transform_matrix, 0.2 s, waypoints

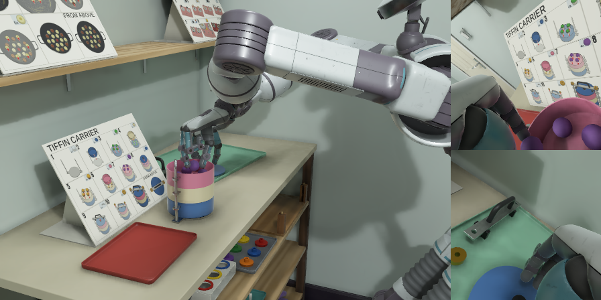R 774 -284 58, 0 1 -100, 99 -17 0, 51, tips 21 22 153, 30 93 155, 6 93 155. L 697 99 175, 1 26 -97, -73 -66 -18, 14, tips 21 -33 153, 23 -80 155, 9 -55 79. Base. Camera 280 1416 635, 23 -93 -29, -97 -24 1
right matrix: 0.168 0.986 -0.003 0.774 0.986 -0.168 0.007 -0.284 0.006 -0.004 -1.000 0.058; gripper: 0.051; thumb: 0.021 0.022 0.153; index: 0.030 0.093 0.155; middle: 0.006 0.093 0.155
left matrix: 0.684 -0.730 0.013 0.697 -0.708 -0.658 0.256 0.099 -0.179 -0.184 -0.966 0.175; gripper: 0.014; thumb: 0.021 -0.033 0.153; index: 0.023 -0.080 0.155; middle: 0.009 -0.055 0.079
base: 0.000 0.000 0.000

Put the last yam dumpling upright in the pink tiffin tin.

right matrix: 0.169 0.986 -0.003 0.773 0.986 -0.169 0.007 -0.284 0.006 -0.004 -1.000 0.058; gripper: 0.050; thumb: 0.021 0.023 0.153
left matrix: 0.684 -0.730 0.013 0.697 -0.708 -0.659 0.252 0.100 -0.175 -0.181 -0.968 0.155; gripper: 0.000; thumb: 0.022 -0.044 0.151; index: 0.024 -0.070 0.153
